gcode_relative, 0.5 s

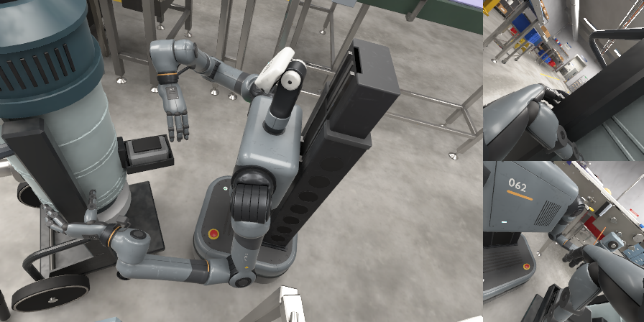R 348 -31 713, 1 3 -100, -53 85 3, 96, tips 17 -13 122, 29 106 123, 6 107 125, -18 107 121. L 553 287 639, 69 -72 1, -72 -69 0, 96, tips 17 11 122, 29 -105 124, 6 -105 125, -18 -105 121. Camera 137 597 1416, -2 -61 -79, -97 -18 17

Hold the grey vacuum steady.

T1 G91 G1 X-15.6 Y-10.6 Z6.6
T2 G91 G1 X-39.3 Y33.6 Z-0.6
